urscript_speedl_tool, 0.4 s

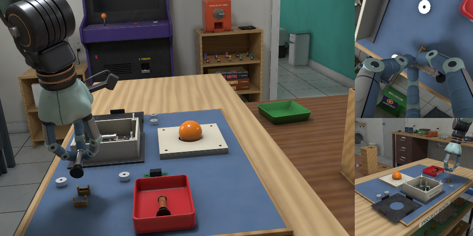R -197 290 629, 2 97 25, 8 25 -96, 6, tips 0 -9 144, 11 5 145, -12 5 145. Base. Camera 388, -2 35 94, 100 6 0

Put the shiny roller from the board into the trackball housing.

speedl(in_tool([0.051, -0.196, 0.024, -0.01, 0.18, 0.00]), a=5)
rq_move(240)
set_thumb([0.000, 0.000, 0.000])
set_index([0.000, 0.000, 0.000])
set_middle([0.003, 0.003, 0.000])
set_base([0.000, 0.000, 0.000])
